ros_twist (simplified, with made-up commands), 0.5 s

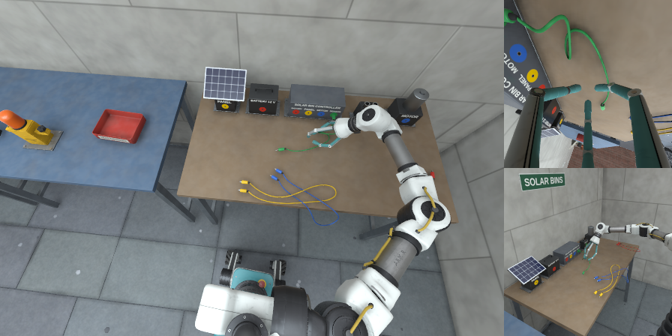R 750 -167 60, 16 56 -81, -96 27 0, 32, tips 0 -22 200, 19 11 200, -19 11 200. Base. Camera 137 2 947, 41 8 -91, 18 -98 -1

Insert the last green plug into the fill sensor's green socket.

twist: {linear: {x: -0.100, y: 0.162, z: -0.010}, angular: {x: 0.01, y: -0.01, z: 0.43}}
gripper: {position: 0.032}
thumb: {thumb_x: 0.000, thumb_y: 0.000, thumb_z: 0.000}
index: {index_x: 0.000, index_y: 0.000, index_z: 0.000}
middle: {middle_x: 0.000, middle_y: 0.000, middle_z: 0.000}
cmd_vel: {linear: {x: 0.000, y: 0.000}, angular: {z: 0.000}}
